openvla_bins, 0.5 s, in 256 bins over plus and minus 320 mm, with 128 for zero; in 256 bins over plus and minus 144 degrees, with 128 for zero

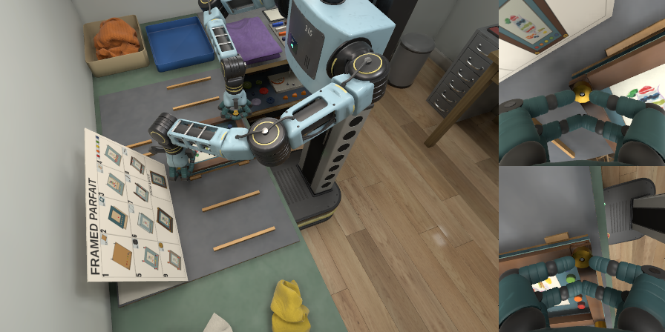R -51 -186 1075, 2 62 79, 99 -11 6, 15, tips 19 -15 107, 19 16 107, -19 5 107, -19 -5 107. L -212 18 946, 9 55 83, 15 -83 53, 15, tips 19 16 107, 19 -15 107, -19 -4 108, -19 5 107. Base. Camera 1636, -1 -54 -84

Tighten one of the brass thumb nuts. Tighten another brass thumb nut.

125 128 128 128 139 145 1 128 128 128 128 128 128 128 128 128 128 128 128 127 130 126 128 139 145 0 128 128 128 128 128 128 128 128 128 128 128 128 128 128 128
